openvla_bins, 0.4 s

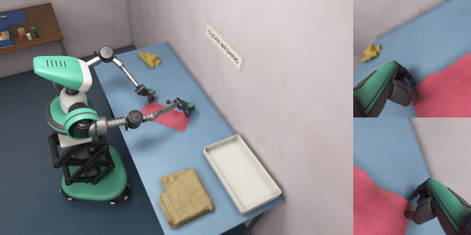R 88 -28 1972, 19 71 68, 45 -68 58, 16, tips 14 24 125, 15 66 125, 7 43 74, -10 40 65, -22 39 59. L -189 -130 2049, -2 64 77, -45 68 -58, 9, tips 15 -30 123, 16 -66 124, 6 -43 74, -10 -40 65, -21 -39 59. Base. Camera 2320, 2 -63 -77

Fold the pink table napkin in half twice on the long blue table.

129 127 128 128 128 128 33 129 135 126 128 123 128 128 128 129 128 128 128 128 128 128 128 128 128 128 128 128 0 129 116 125 129 138 126 128 128 125 128 128 125 128 128 126 128 128 128
